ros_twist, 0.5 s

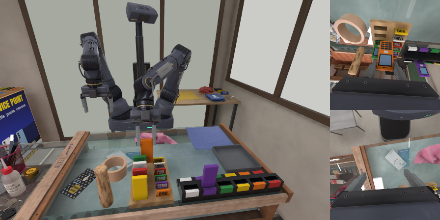R 387 -183 1101, 0 0 -100, 0 100 0, 110. L 628 57 1070, 57 3 -82, -6 100 0, 45. Base. Camera 1100 83 1405, -91 8 -40, 8 100 2

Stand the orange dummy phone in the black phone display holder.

right_twist: {linear: {x: 0.000, y: 0.001, z: 0.000}, angular: {x: 0.00, y: 0.00, z: 0.00}}
right_gripper: {position: 0.110}
left_twist: {linear: {x: 0.023, y: 0.178, z: 0.001}, angular: {x: 0.00, y: 0.00, z: 0.00}}
left_gripper: {position: 0.041}
cmd_vel: {linear: {x: 0.000, y: 0.000}, angular: {z: 0.000}}
